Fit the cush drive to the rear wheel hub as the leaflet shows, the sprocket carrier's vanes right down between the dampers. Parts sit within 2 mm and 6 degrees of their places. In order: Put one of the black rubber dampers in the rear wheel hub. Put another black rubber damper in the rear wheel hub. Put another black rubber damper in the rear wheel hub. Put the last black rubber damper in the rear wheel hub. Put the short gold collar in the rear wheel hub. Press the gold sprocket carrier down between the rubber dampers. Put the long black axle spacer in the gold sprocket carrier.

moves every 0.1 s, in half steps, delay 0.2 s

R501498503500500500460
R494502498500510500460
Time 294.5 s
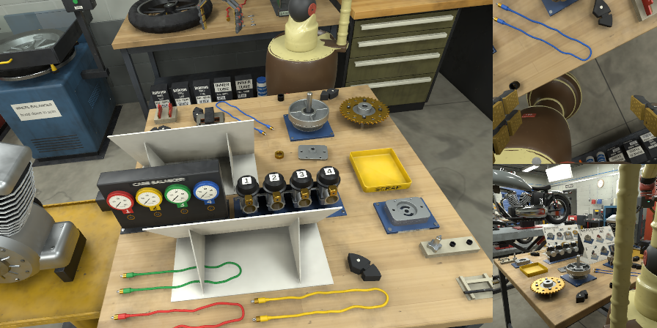C544 R467623565500600501406500534132e543526631

R484512490500526500460
R473522482500546500500
R464530476500564500500
R460532475499576502500
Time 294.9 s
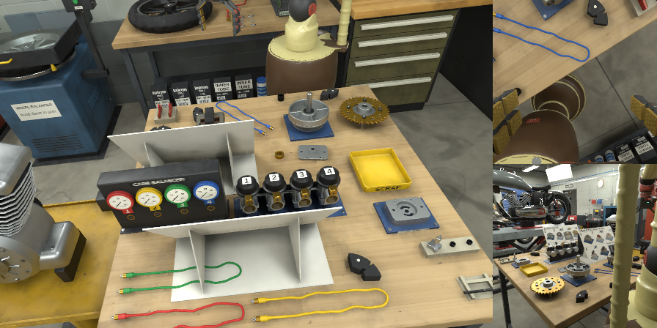C544 R464626562501600501414500551131e539527628

R462534476497580501460
R462534476497580501460
R462534476499580502460
R460532475499580502460
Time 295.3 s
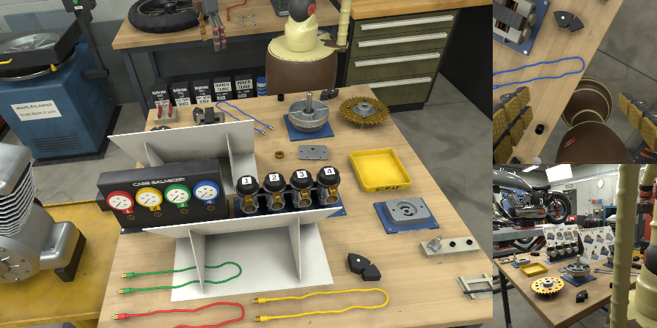C544 R455634557501600501456500590101e530530621

R461532473499580502466
R463534474497580501500
R463534474497580501500
R464534476499580502500
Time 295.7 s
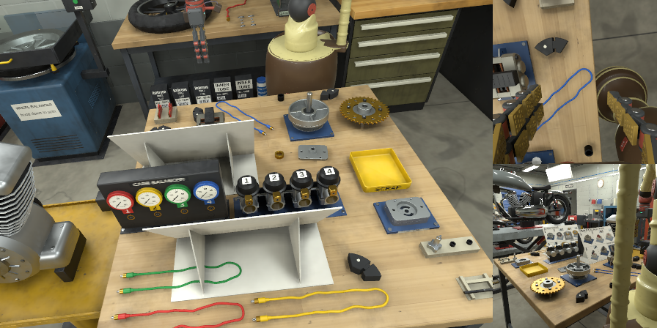C544 R446641551501600501514499599077e521534613

R466536477499580502500
R468540478497580501500
R469542480497580501500
R473546482499580502500
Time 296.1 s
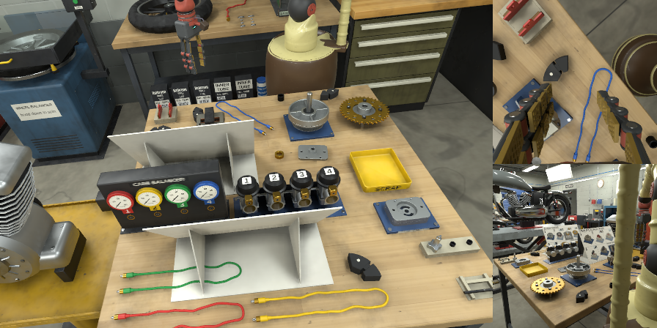C544 R438650545501600501567499574058e513540607

R476548483499580502500
R482556485500580500500
R483564488497578501500
R486570491497558501500
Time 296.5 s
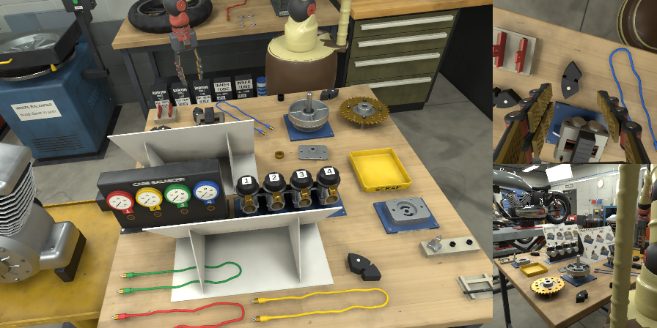C544 R432661541501600501597499525058e505546601

R489570494499528502500
R495558496
R503540499
R504516501
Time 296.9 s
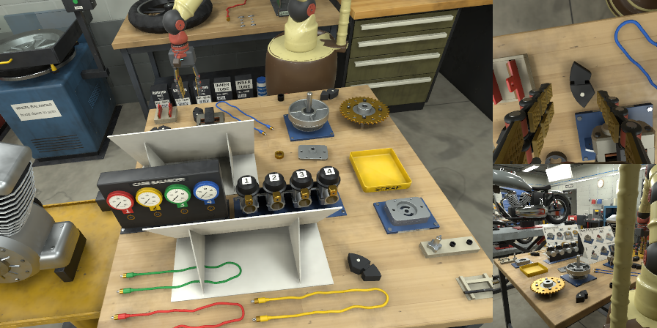C544 R429676540501600501600499498058e499553597

hold
hold
R502496501
hold
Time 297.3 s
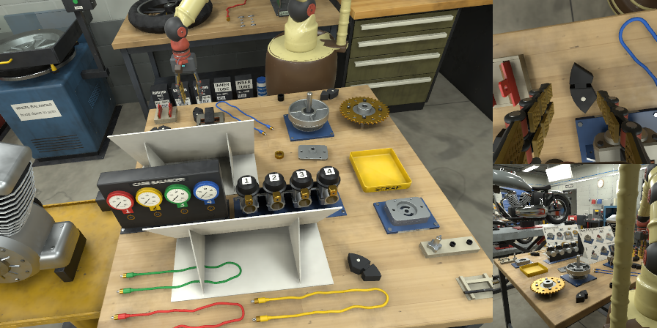C544 R430679540500600500600500498058e499554596

hold
hold
R506494502
hold
R504494501
